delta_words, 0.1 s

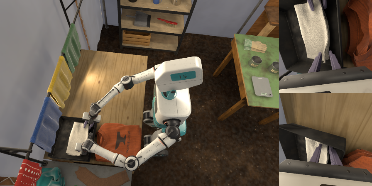R -335 1468 433, -36 90 -24, 93 36 -8, 32. L -351 1466 250, -36 93 3, 93 36 -7, 32. Base. Camera 2304, 5 89 45, 100 -6 0

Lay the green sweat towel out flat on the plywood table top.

R right 2 up 6 tipright 1 L right 3 up 5 near 1 tipright 1 B500500500
